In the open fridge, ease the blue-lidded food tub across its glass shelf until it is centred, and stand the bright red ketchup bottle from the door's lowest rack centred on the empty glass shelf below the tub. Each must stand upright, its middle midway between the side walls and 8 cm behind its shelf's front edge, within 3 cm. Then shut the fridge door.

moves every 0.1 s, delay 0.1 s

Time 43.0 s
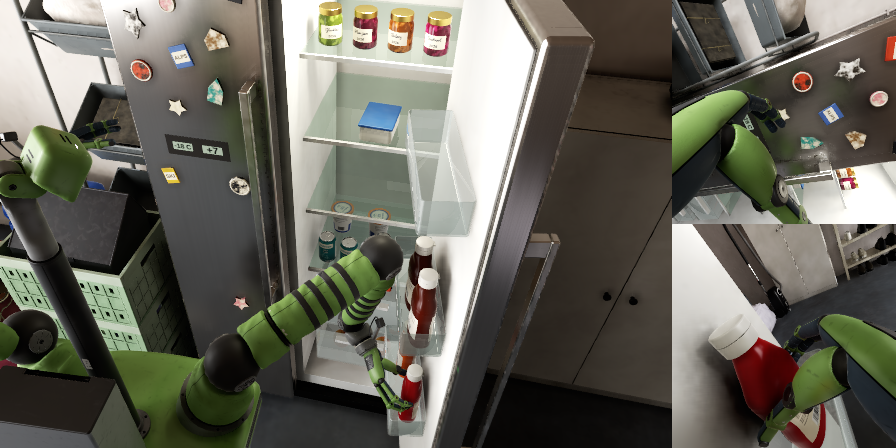C542 R553831453583550474471499404084t514489645i523589644m506588644e527717467 L375662510594490533530475408118t515527641i523390644m506390644e277673389

R494461500
R492452500
R492446500t504529505e487454483
R492446500e486455481
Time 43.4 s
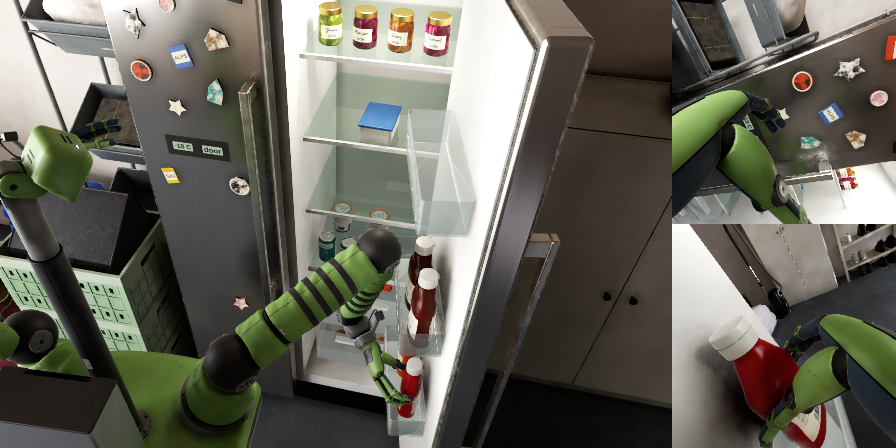C542 R552821453583550475471500404084t512490645i523589644m506589644e524708465 L375661510594490533530475408118t515527641i523390644m506390644e277673389

R493453499
R494463499
R496477499
Rt504528504i498478497
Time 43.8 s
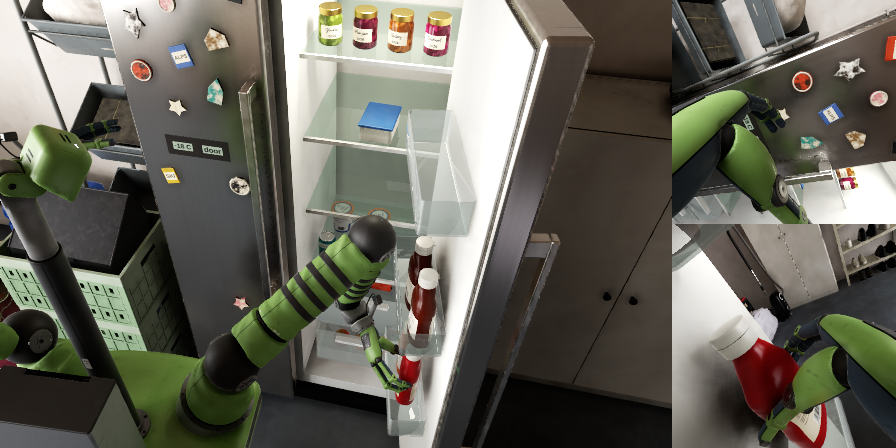C542 R550805453583551475471500404084t513490645i523589644m506589644e520694459 L375661510594490533530475408118t515527641i523390644m506390644e277673389

hold
R499498500
hold
R497498501
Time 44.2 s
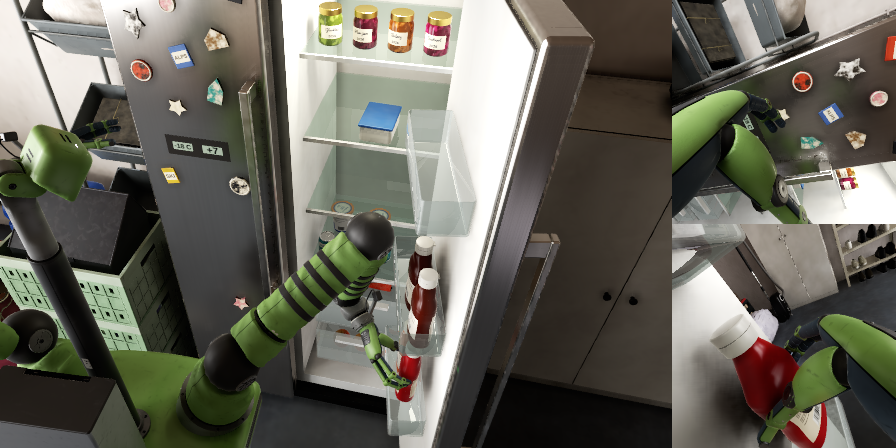C542 R549803453583550475471500404086t514489644i522590644m506589644e519691458 L375661510594490533530475408118t515527641i523390644m506390644e277673389

R487496505
R475494511
R459491519
R449489527
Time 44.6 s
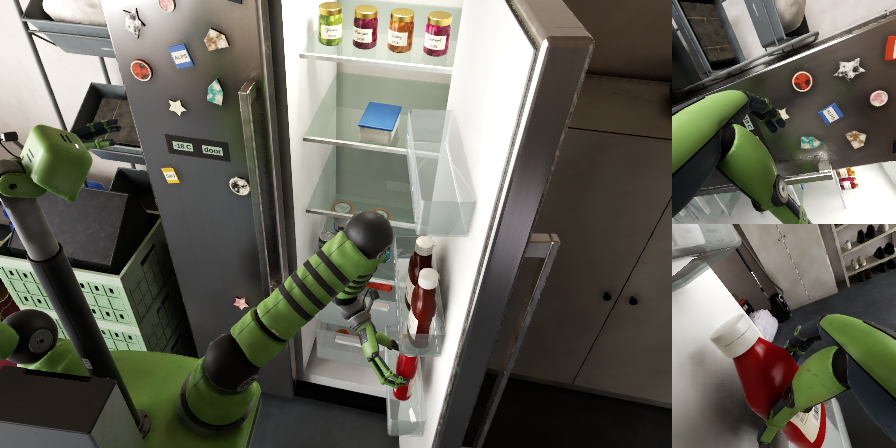C542 R546802454583550475471500404086t514488644i522590644m506589644e518691459 L375661510594490533530475408118t515527641i523390644m506390644e277673389

R448485537500497500500e483500524
R454481547500495500500
R468478555500492500500
R480475560500489500500
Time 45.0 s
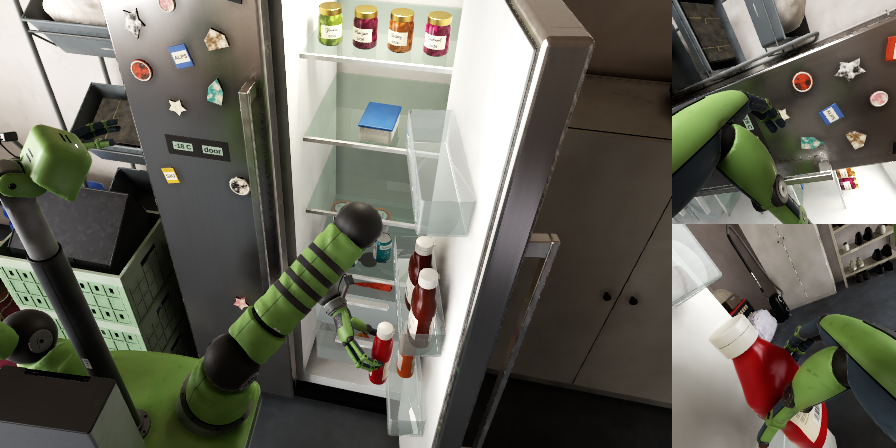C542 R530798466583550477473500404086t514489644i522590644m506589644e512691467 L375662510594490533530475408118t515527641i523390644m506390644e277673389

R490474563500488499500
R495473564501486499500e484496513
R497474564501485500500e484497513
R498474564500484500500e478492514
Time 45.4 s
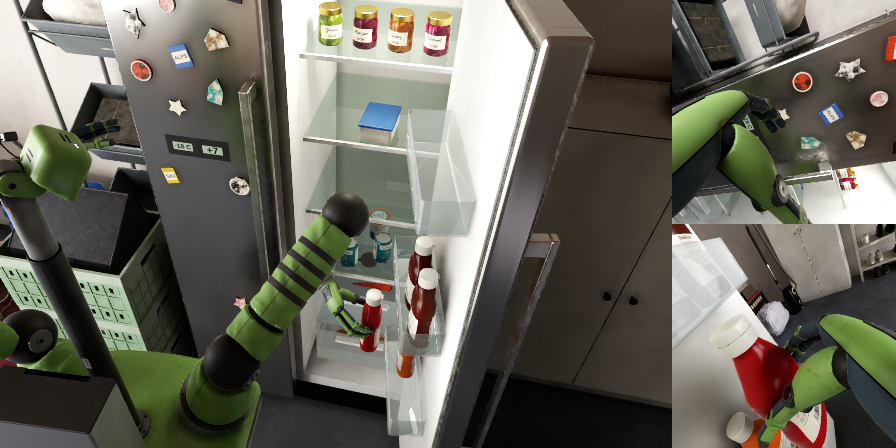C542 R525790488586550488486500401086t514489644i522590644m506589644e505690473 L375662510594490533530475408118t515527641i523390644m506390644e277673389

R499474563500482500500e475490514
R499475563500480499500
R500476562501478499500
R501478560501476499500
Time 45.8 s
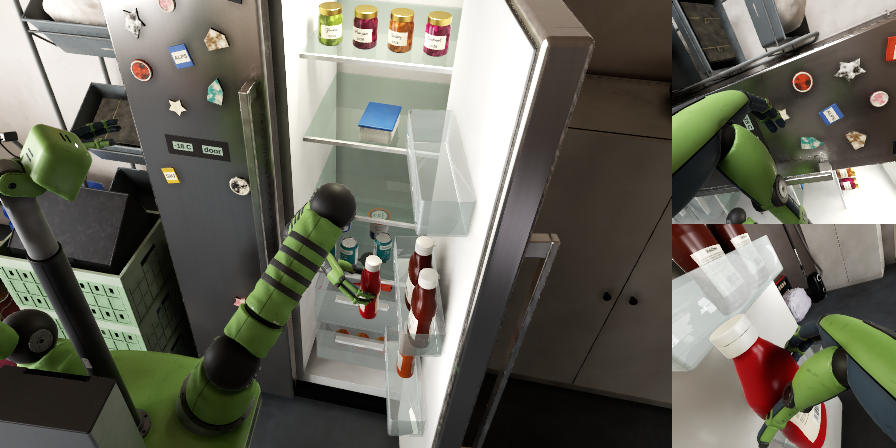C542 R525782511586551505506499400086t514489644i522590644m506589644e498687478 L375662510594490533530475408118t515527641i523390644m506390644e277673389

R501479556500475500500
R501481553500475500500
R501482549500475500500
R502483547501475500500
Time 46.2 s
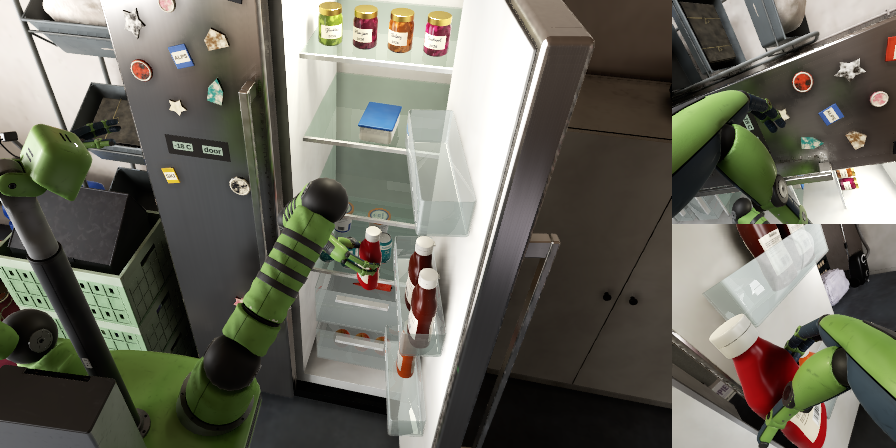C542 R525776532581551529533499406086t514489644i522590644m506589644e494685479 L375662510594490533530475408118t515527641i523390644m506390644e277673389

R503485544501474500500
R504486542501474500500e504494490
R504486541500474500500
R504486541500475500500
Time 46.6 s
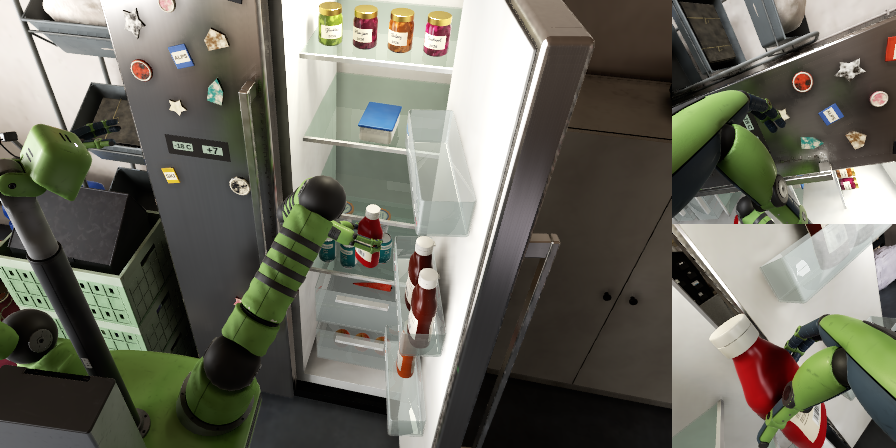C542 R526771549570551551559500419086t514489644i522590644m506589644e494682477 L375662510594490533530475408118t515527641i523390644m506390644e277673389

R504486542501475500500
R504487543501475500500
R506487544501474500500
R507487547501474500500
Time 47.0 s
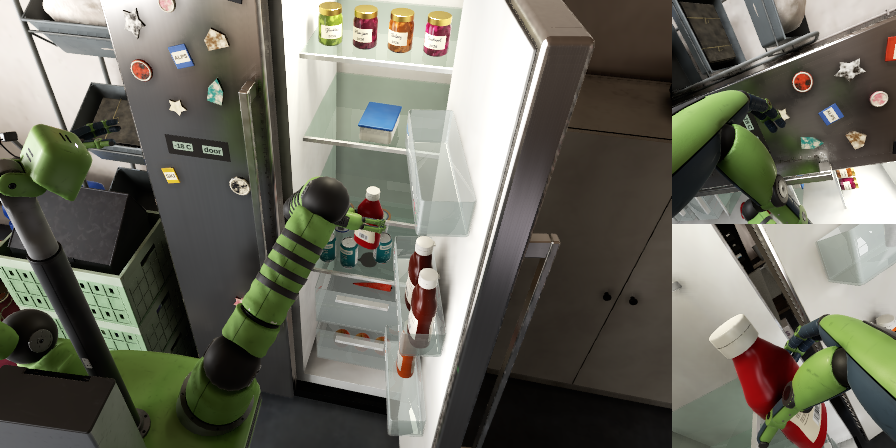C542 R527768565552551569580500440086t514489644i522590644m506589644e495681474 L375662510594490533530475408118t515527641i523390644m506390644e277673389

R509489552501475500500
R511490558501476500500
R514494563501479500500
R516497565502482499500
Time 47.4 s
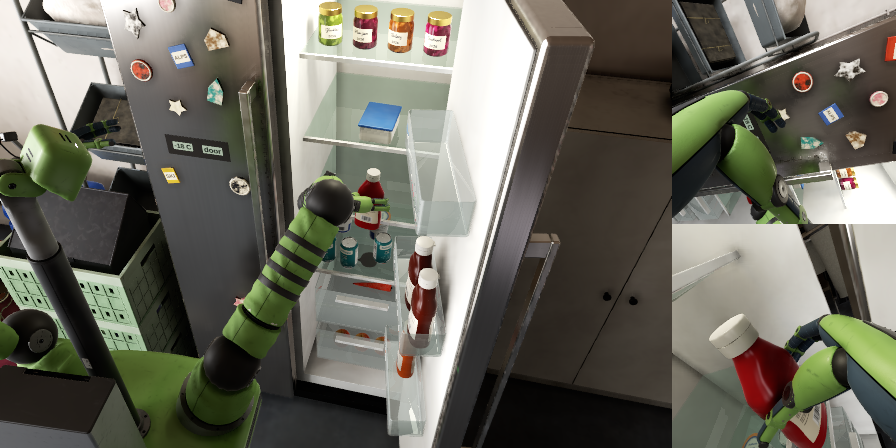C542 R528765584530550581594500465086t514489644i522590644m506589644e498682473 L375662510594490533530475408118t515527641i523390644m506390644e277673389

R515499561502486499500e509532523
R514500554502489500500
R511503539502493500500
R508506525502495500500
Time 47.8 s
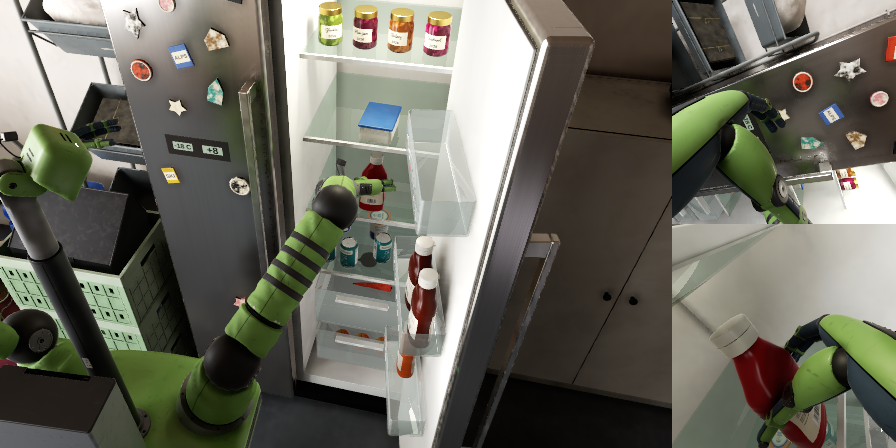C542 R532765606515549586599500483086t514489644i522590644m506589644e500691480 L375662510594490533530475408118t515527641i523390644m506390644e277673389

R504509514
R502509507
R501507503
R500502500
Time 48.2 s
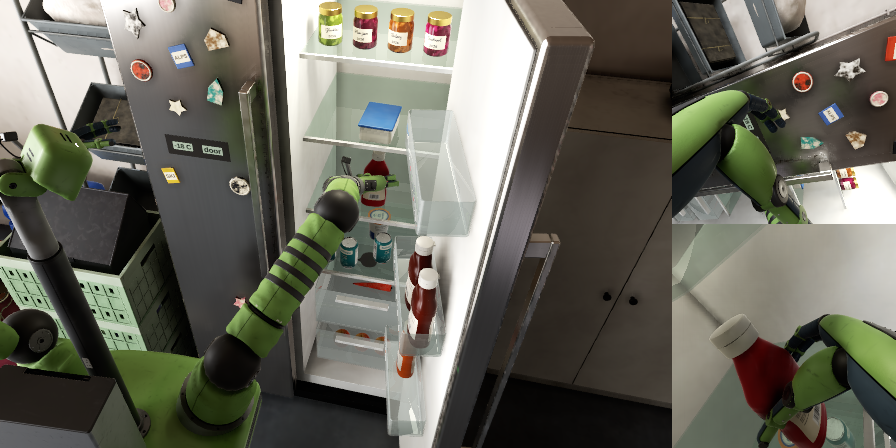C542 R535768613511548587599500487086t514489644i522590644m506589644e501698484 L375662510594490533530475408118t515527641i523390644m506390644e277673389

Rt502530506i500478497m499486497
hold
hold
R499500499t501520504i500483498m500490498
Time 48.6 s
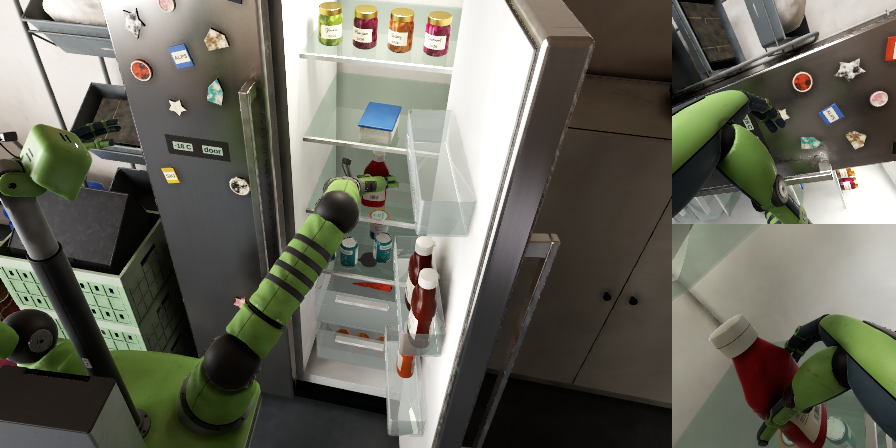C542 R535769614511548587599500487083t515491646i523590644m505589644e501698485 L375662510594490533530475408118t515527641i523390644m506390644e277673389

Rt500506501i500494500m500496500
Rt500498500i500501500m500501500
Rt500499498i500502500m500502500
Rt500499499i500502500m500502500
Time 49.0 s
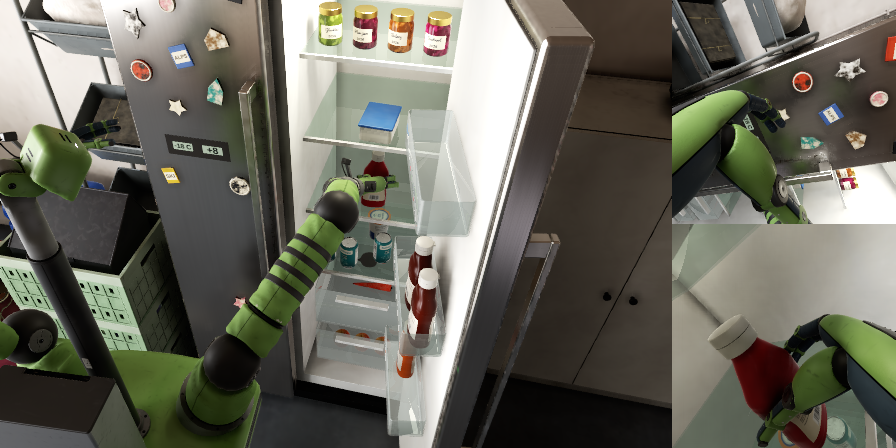C542 R534769614511548587599500487086t514489645i523590644m505590644e501698485 L375662510594490533530475408118t515527641i523390644m506390644e277673389

Rt501499499i500503500m500502500
Rt500494499i499507500m500507500
Rt500488498i500511500m500512500
Rt500487497
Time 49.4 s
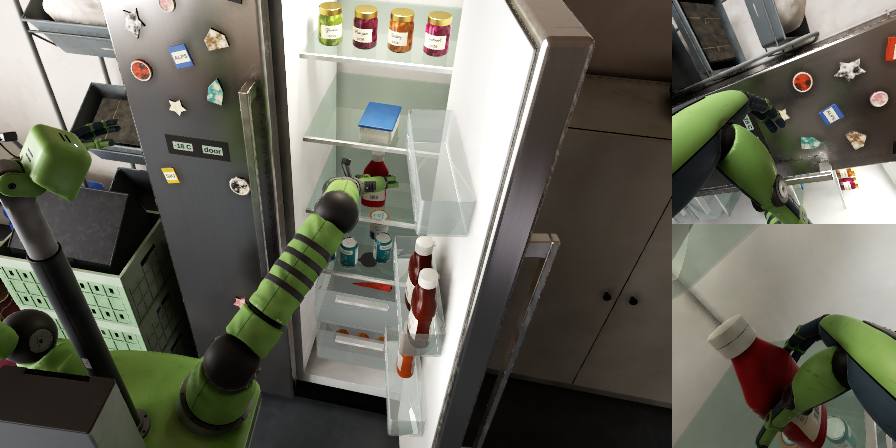C542 R534769614511548587599500487094t515485643i523595644m505593644e501699485 L375662510594490533530475408118t515527641i523390644m506390644e277673389

Ri500504499
Rt501500500m501501499
Rt501505501
Rt500505502
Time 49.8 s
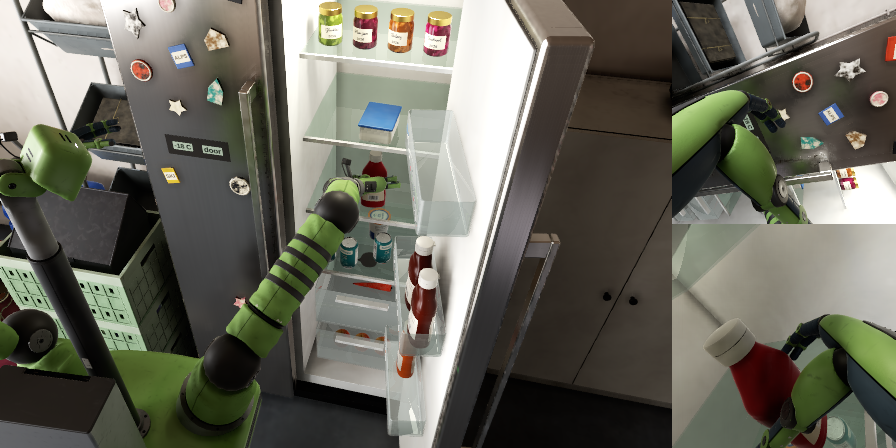C542 R535769613511548587599500487115t515473641i523603644m506603644e501699485 L375662510594490533530475408118t515527641i523390644m506390644e277673389

hold
hold
Rt500501500
hold
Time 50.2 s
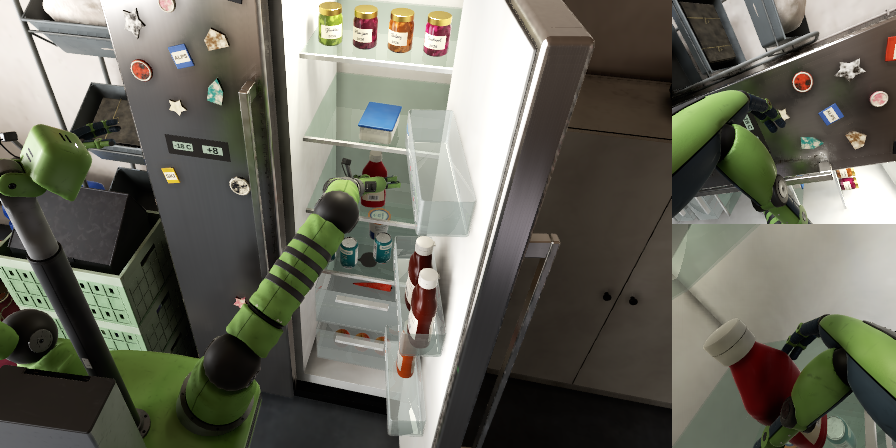C542 R535769614511548587599500487110t515478643i523603644m506603644e501699485 L375662510594490533530475408118t515527641i523390644m506390644e277673389

hold
hold
R497496487
R494493473
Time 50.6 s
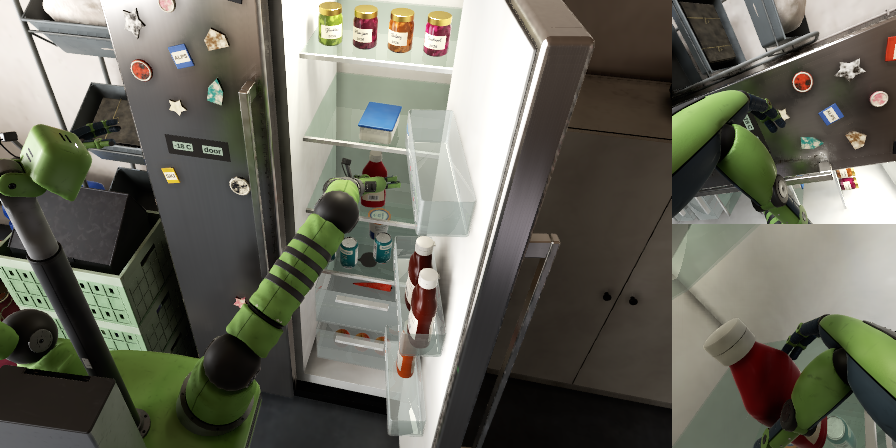C542 R535769614511548587599500487109t515479643i523603644m506603644e501699485 L375662510594490533530475408118t515527641i523390644m506390644e277673389

R490489455
R487487443500499500500t500503500i500497500m500497500
R485489435498497501500t500505500i500494500m500495500
R486492431496494502500t500505500m500495500
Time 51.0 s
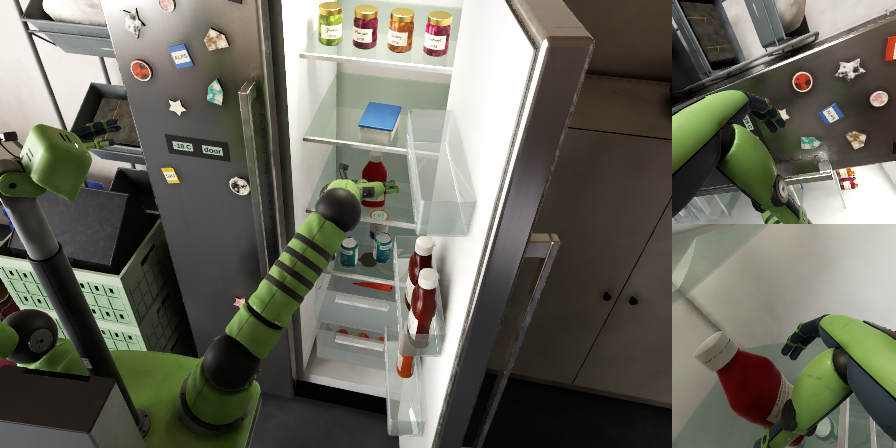C542 R532767602511548587599500487108t515479643i523602644m506603644e502690477 L375662510594490533530475408118t515527641i523390644m506390644e277673389

R486492430495492503500t500504501i500494500m500495500
R486490430495491504500t500503501i500494500m500495500
R486485431495491504500t500504500i500494500m500495500
R486480432495491503500t500502501i500494500m500495500
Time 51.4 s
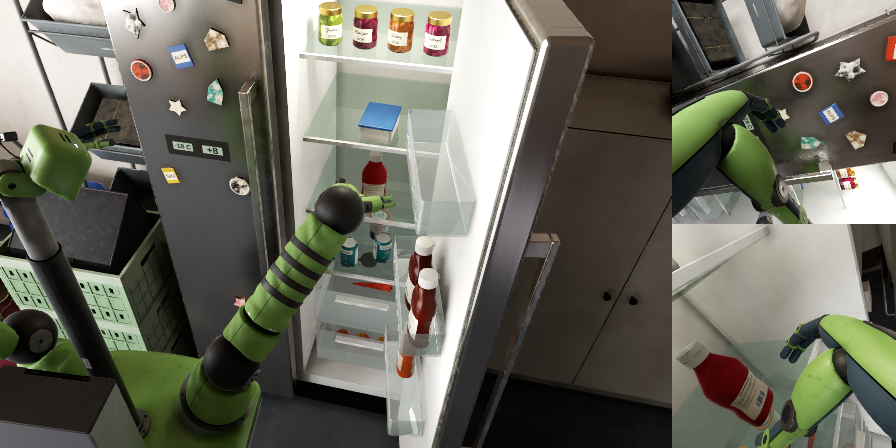C542 R527764578503552586600502495095t515485644i523594643m506596644e502676460 L375662510594490533530475408118t515527641i523390644m506390644e277673389

R488475433495492503500t500502499i501495500m500495500
R490471434495493502500t500503499i501495500m500495500
R492467436496493502500t500505498i500495500m500495500
R493464438496494501500t500507499i500495500m500495500
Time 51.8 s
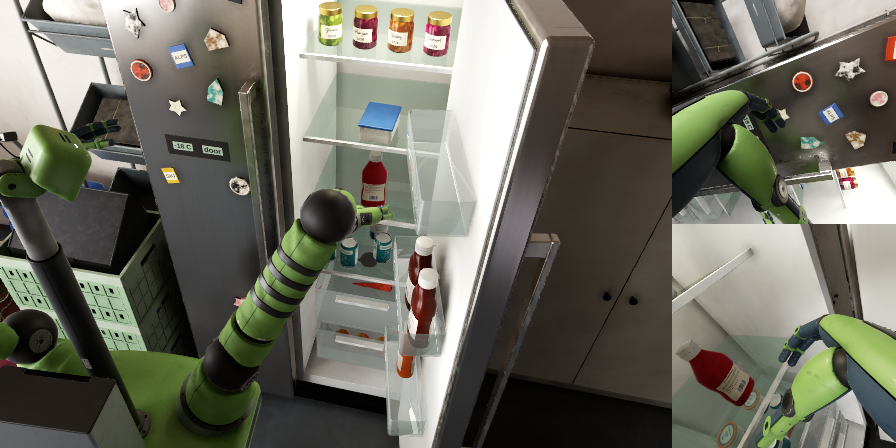C542 R522757556493556583600506504088t515485644i523587643m506590644e495662439 L375661510594490533530475408118t515527641i523390644m506390644e277673389

R494462439496494501500t500505501i500495500m500495500
R494460441496495501500t500505501i500495500m500495500
R495459441496496501500t500505501i500495500m500495500
R495459441496496500500i500495500m500495500
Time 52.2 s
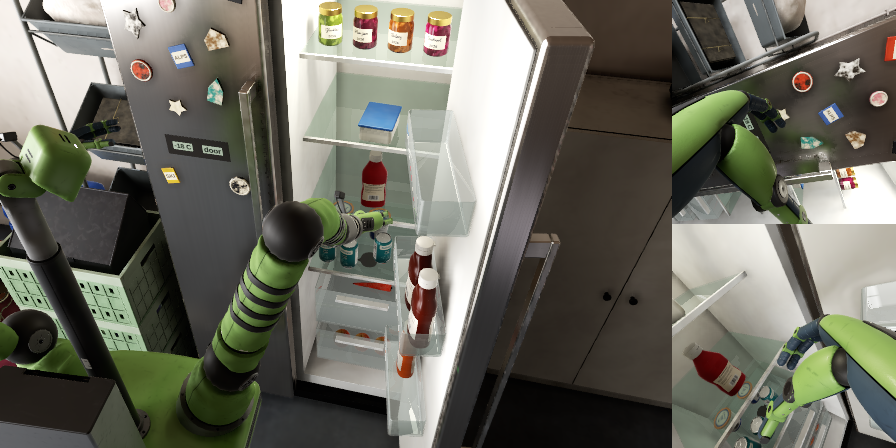C542 R519745535487559579599507511074t515493644i523581644m506584644e480652416 L375661510594490533530475408118t515527641i523390644m506390644e277673389

R495460441497497500500t500505501i500495500m500495500
R495461440497497500500t500505501i500495500m500495500
R495462440t500505501i500495500m500495500
R496463439498498500500t500505501i500495500m500495500
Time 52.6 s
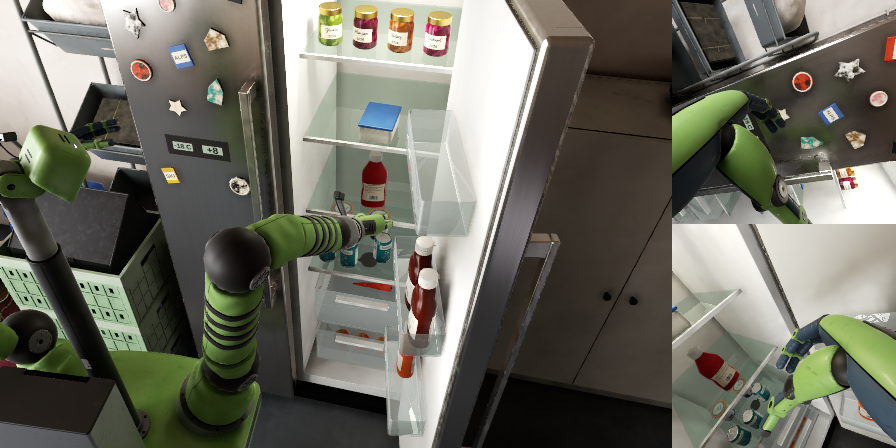C542 R517731514484562577599508514062t515499645i523575644m506577644e459649396 L375661509594490533530475408118t515527641i523390644m506390644e277673389

R497465438t500505500i500495500m500495500
R498467437499499499500t500505500i500495500m500495500e443517462
R500470436499500499500t499505500i500496500m500495500e448520465
R502472435t499505500i500496500m500495500e452521469
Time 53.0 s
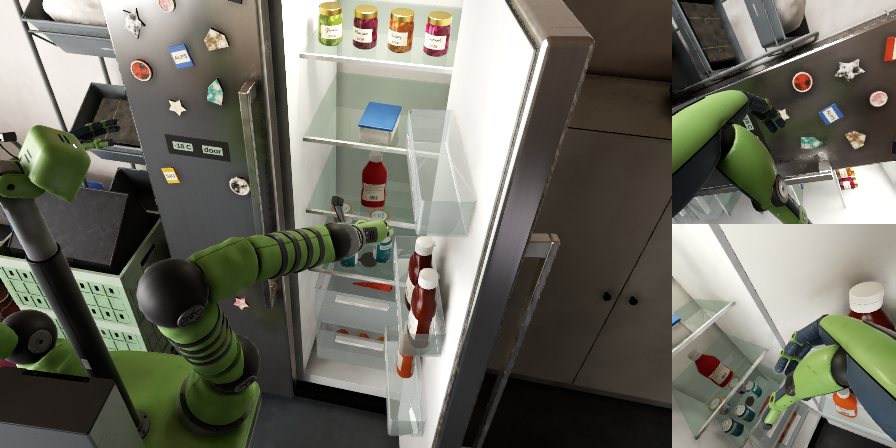C542 R516719493483563576599508515049t516506646i523569644m506571644e437653382 L375661509594490533530475408118t515527641i523390644m506390644e277673389

R504474434499501498500t499505500i500496500m500495500
R505476433500502498500t500505500i500496500m500495500
R507478433500502498500t500505500i500496500m500495500
R508481433500502498500t500505500i500496500m500495500
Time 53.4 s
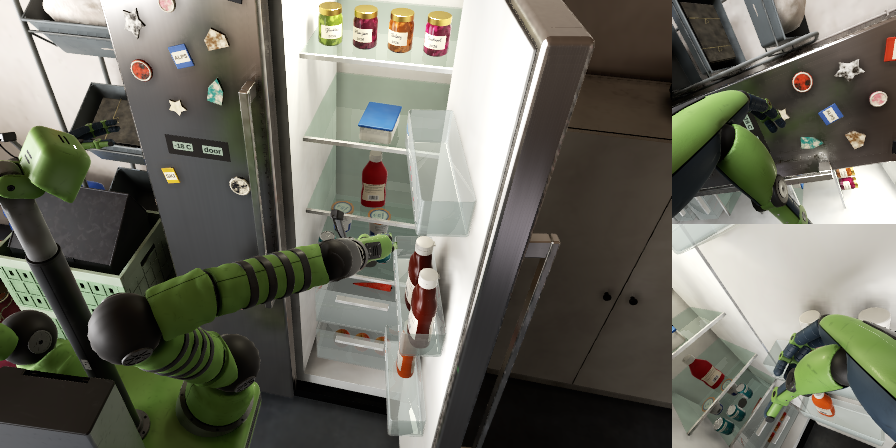C542 R517710471486564576599505514036t515513646i523564644m506565644e421660372 L375661509594490533530475408118t515527641i523390644m506390644e277673389

R511482433501503498500t500505500i500496500m500495500
R512484432501503497500t500505500i500496500m500495500
R515485432501503498500t500505500i500495500m500495500
R517486433501503498500t500505500i500495500m500495500
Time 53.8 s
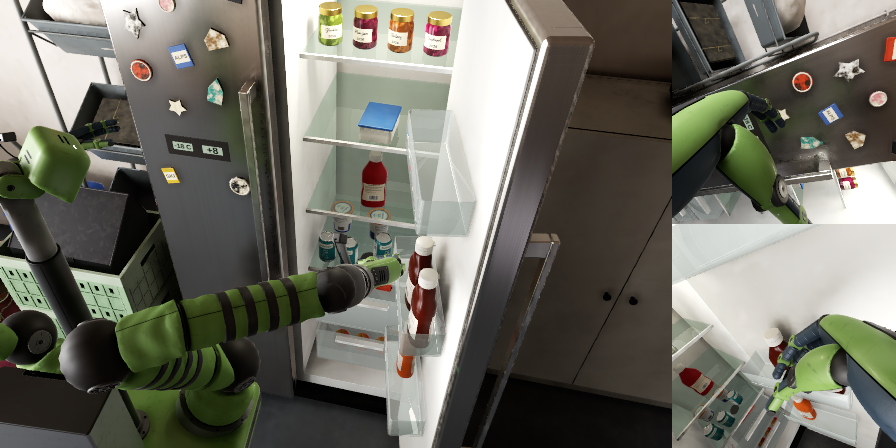C542 R520703447490563577599503511024t515520647i523559644m506559644e412667365 L375661509594490533530475408118t515527641i523390644m506390644e277673389

R521487435501504498500t500505500i500495500m500495500
R525488436502504497500t500505500i500495500m500495500
R530489438502504497500t500505500i500495500m500495500
R535490440502504497500t500505500i500495500m500495500
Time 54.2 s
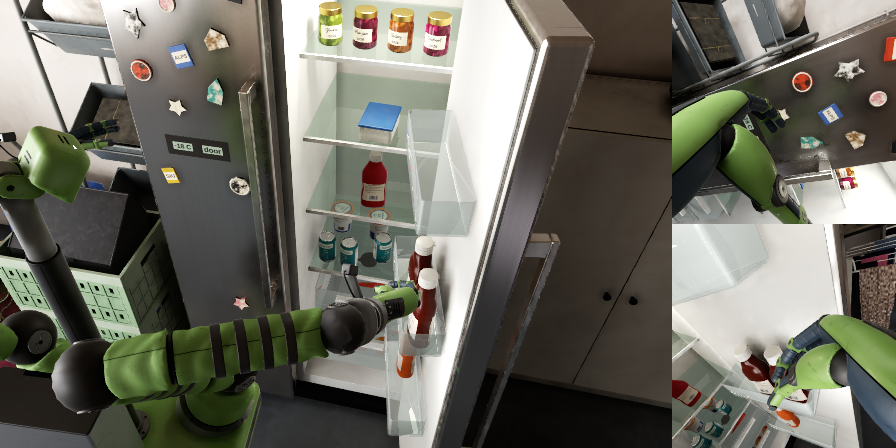C542 R527699424495561579600500507012t515526647i523553644m506553644e411671360 L375661509594490533530475408118t515527641i523390644m506390644e277673390

R540490444502504497500t500504499i500495500m500495500
R545491448502504497500t500504499i500495500m500495500
R550492452501504497500t500504499
R554493456501504497500t500505499
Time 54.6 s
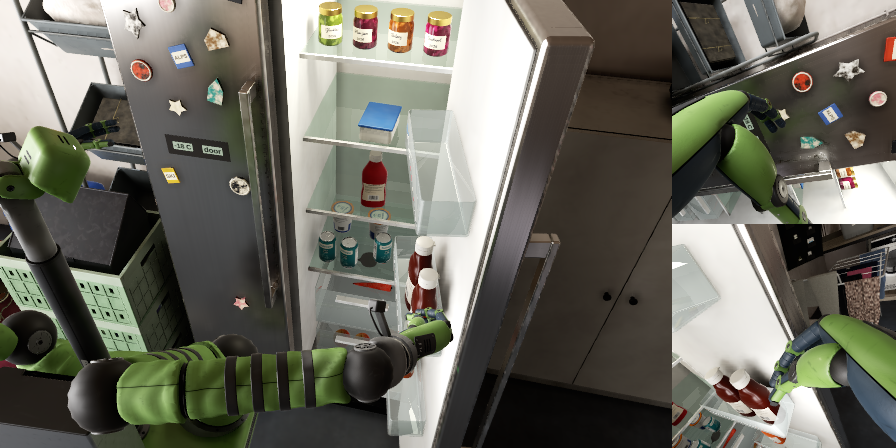C542 R540695404500559581600496503000t515532646i523547644m506546644e420673353 L375661509594490533530475408118t515527641i523390644m506390644e277673390

R558494463501504497500t500501500
R562495469501504497500t500504500i499496499m500498499
R565496477501504498500
R568497485501503498500
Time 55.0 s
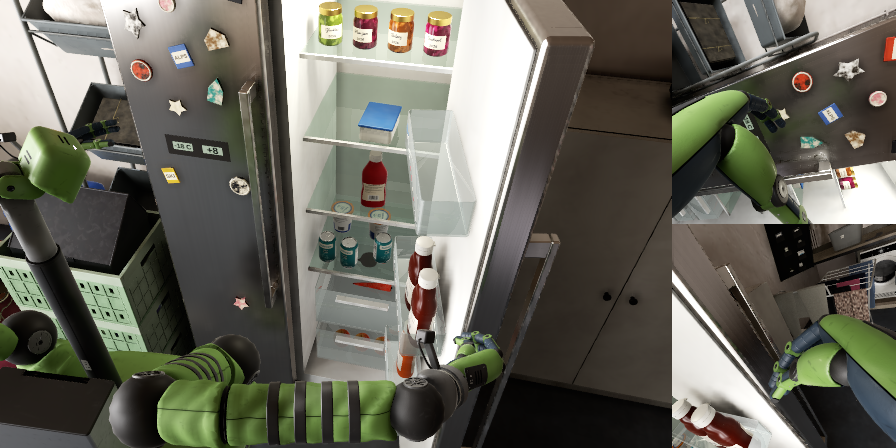C542 R559693390505558581600493498000t515534646i524545644m506545644e437674348 L375661509594490533530475408118t515527641i523390644m506390644e277673390

R569497495501503498500
R570498505502502498500
R568498516502502498500
R565498526502502498500
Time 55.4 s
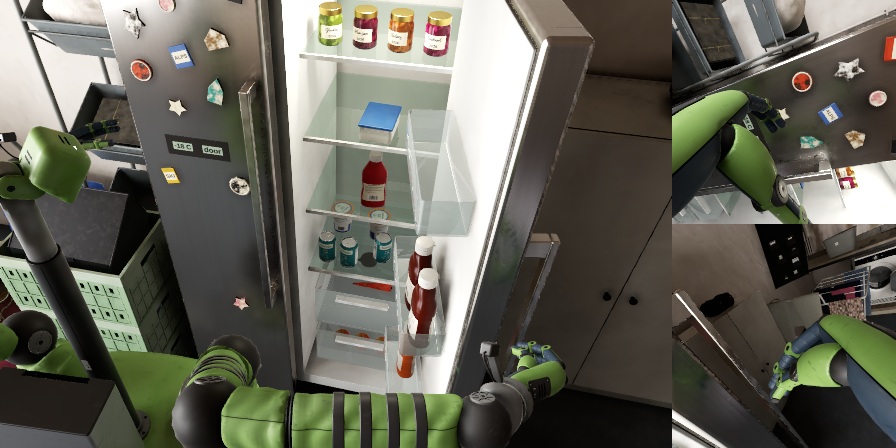C542 R583692386509556582600491496000t515534646i523545644m506544644e459675348 L375661509594490533530475408118t515527641i523390644m506390644e277673389

R558498537502503497500
R550498545502503497500
R534499552
R519499555
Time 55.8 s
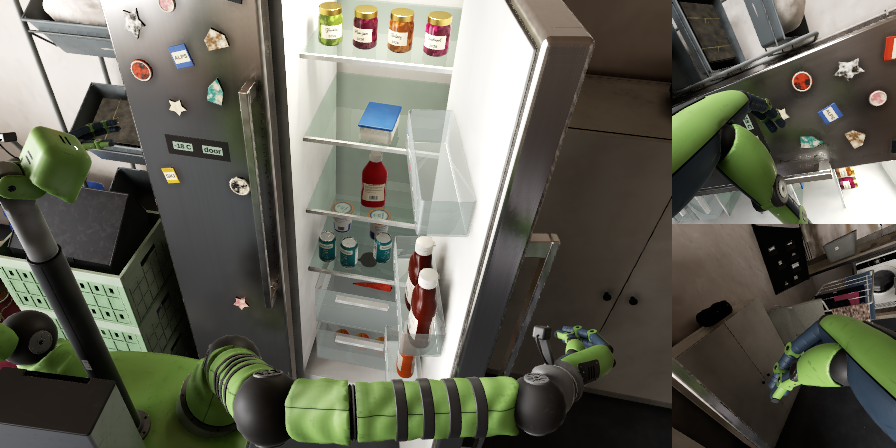C542 R604692396511554583599489494000t515534646i523545644m506544644e478677352 L375661509594490533530475408118t515527641i523390644m506390644e277673389

R508499551
R503499541
R501499526501501500500
hold
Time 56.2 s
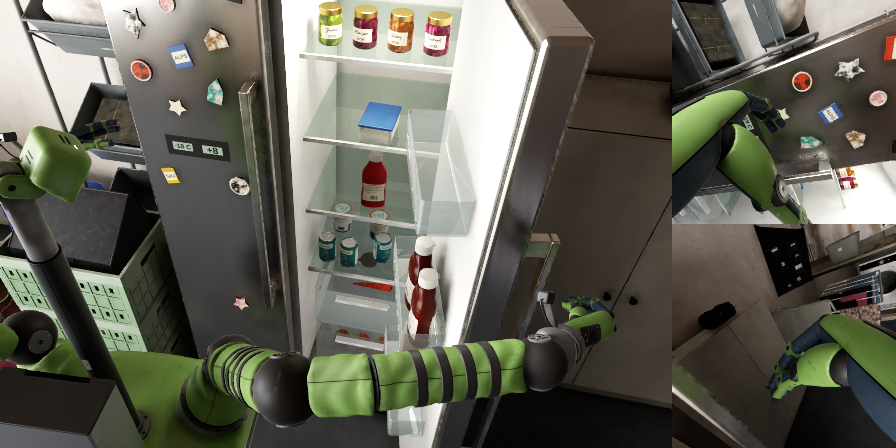C542 R609692412513554583599488493000t515534646i523545644m506544644e483674358 L375661509594490533530475408118t515527641i523390644m506390644e277673389

hold
hold
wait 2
R499499503
hold
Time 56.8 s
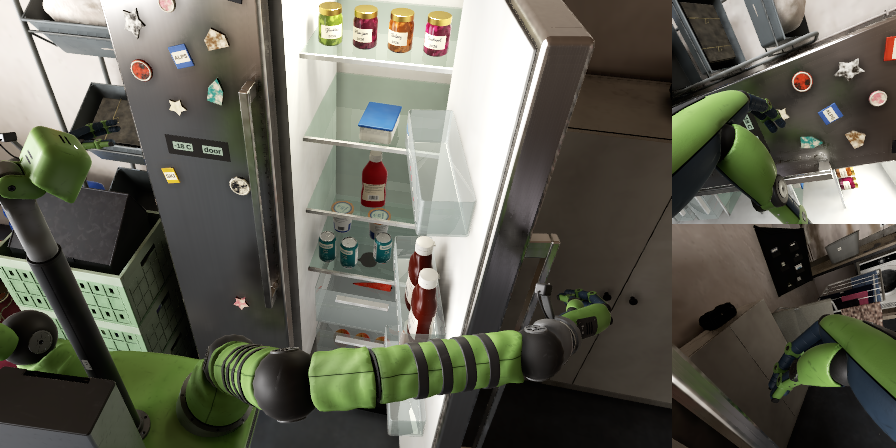C542 R609692415513553584599488492000t515534646i523545644m506544644e483674359 L375661509594490533530475408118t515527641i523390644m506390644e277673389

R499499503
hold
hold
hold
Re502508491
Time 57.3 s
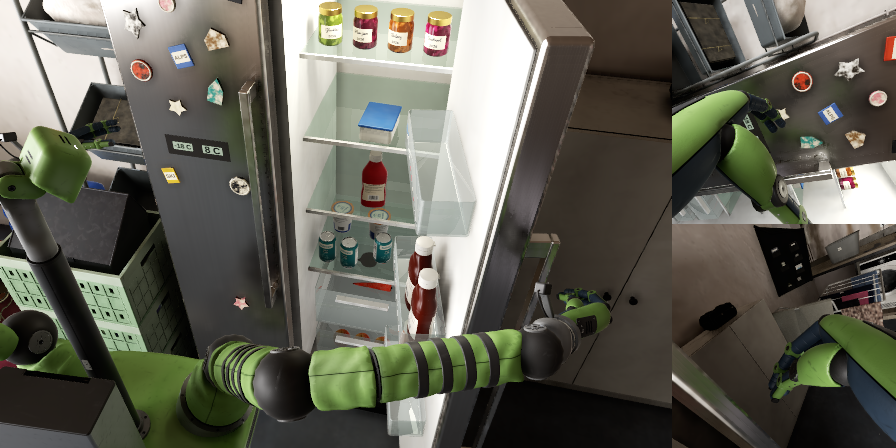C542 R609692416513553584599488492000t515534646i523545644m506544644e483674359 L375661509594490533530475408118t515527641i523390644m506390644e277673389

Re504516483
Re506522478
Re506523479
Re507524480
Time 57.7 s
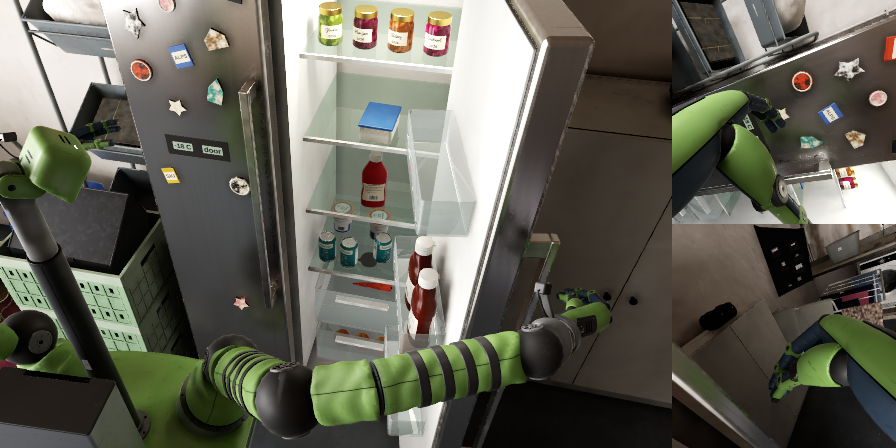C542 R609692416513553584599488492000t515534646i523545644m506544644e484678355 L375661509594490533530475408118t515527641i523390644m506390644e277673389

Re508525481
R499499502e509526482
Re510527483
Re511528484
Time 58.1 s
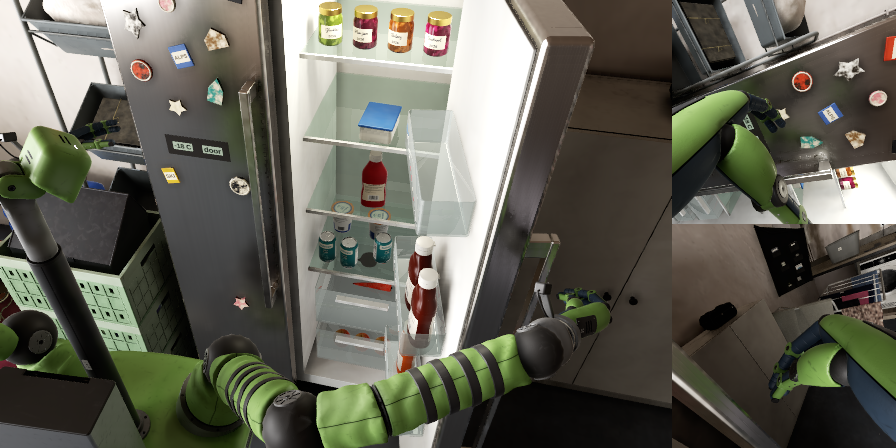C542 R609692416513553584599488492000t515534646i523545644m506544644e486686348 L375661509594490533530475408118t515527641i523390644m506390644e277673389

Re512529485
Re513530487
Re515532488
Re516533490
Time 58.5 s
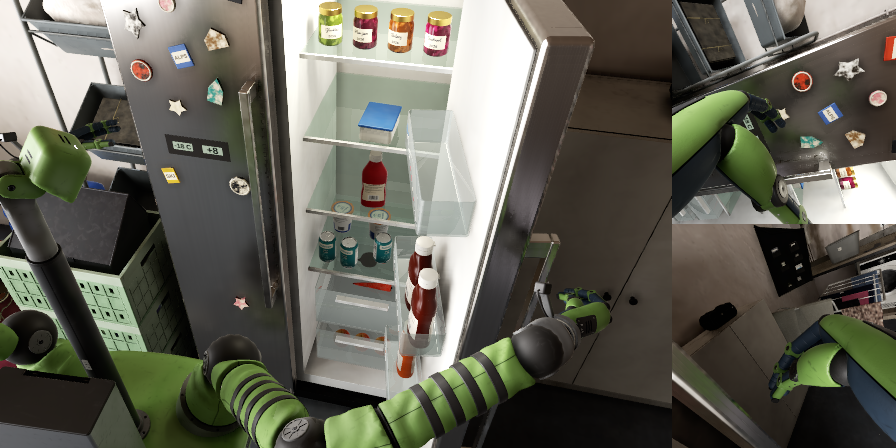C542 R609692416513553584599488492000t515534646i523545644m506544644e490696343 L375661509594490533530475408118t515527641i523390644m506390644e277673389

Re518535491
Re520536494
Re521537496
R492499501500499500500e513531495
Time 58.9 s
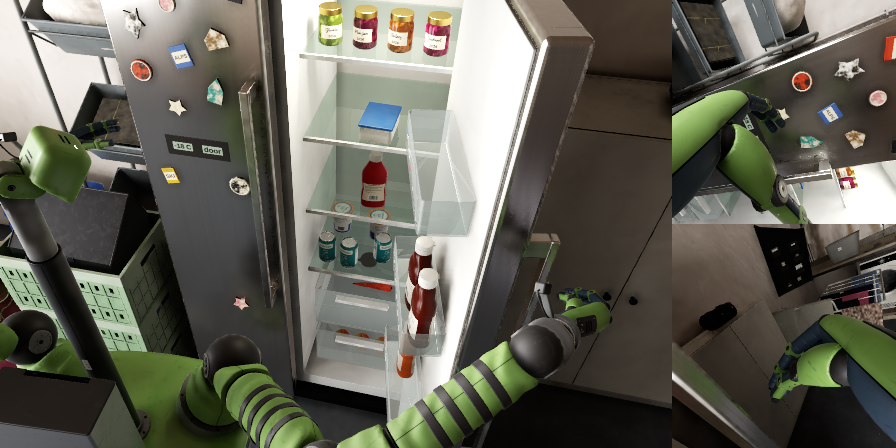C542 R609692416513553584599488492000t515534646i523545644m506544644e496707340 L375661509594490533530475408118t515527641i523390644m506390644e277673389

R481499500e498521490
R468499499499498500500
R460499498499497500500
R456498498499496500500
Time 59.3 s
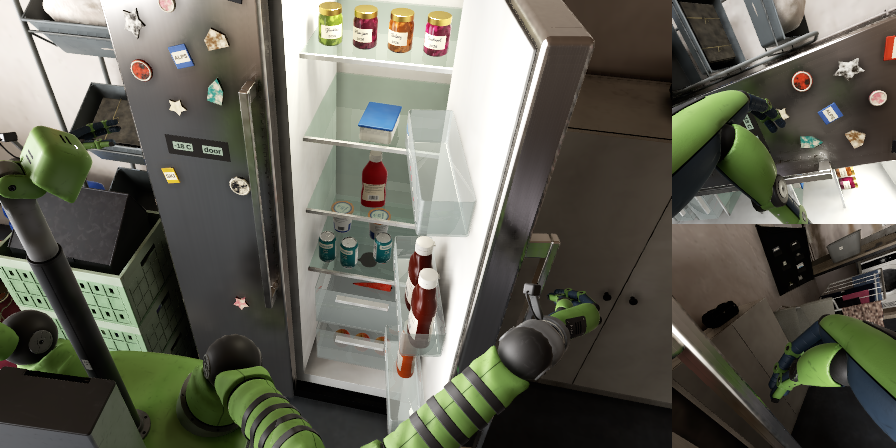C542 R603692415512553584599488493000t515534646i523545644m506544644e497715337 L375661509594490533530475408118t515527641i523390644m506390644e277673389

R455499498499496500500
R451499499499496500500t500506499i498493496m500496498e470508482
R445499500499495500500t501520497i496486493m499493496e469510482
R441499502499494500500t501512499i497491496m500495498e468511483
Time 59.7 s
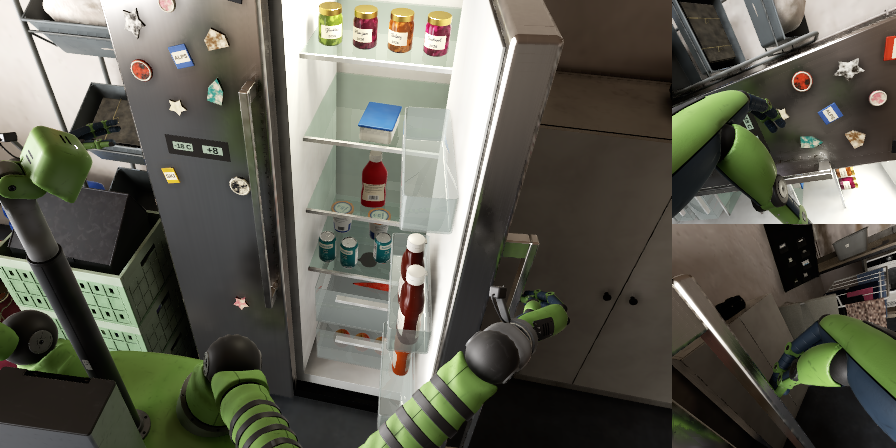C542 R588692414509554584599488497000t515537646i524545644m506545644e487716331 L375661509594490533530475408118t515527641i523390644m506390644e277673389

R437499504499494500500t500502500i499498499m500499500e466510484
R433499508499494500500t500498500i500499500m500499500e464510485
R430499511499494501500i500498499e463509486
R429499515499494501500t500500499m499499499e464508488
